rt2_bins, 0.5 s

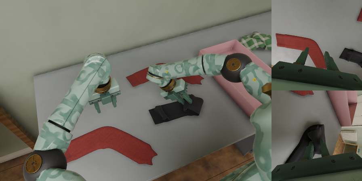R 515 -159 36, -45 -55 -70, -45 -54 71, 22. L 574 191 145, -1 0 -100, -2 -100 0, 52. Base. Camera 161 255 750, 56 -26 -78, -43 -90 -1

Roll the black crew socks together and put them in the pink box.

0 138 140 139 129 128 128 205 128 128 128 128 128 128 134 128 128 128
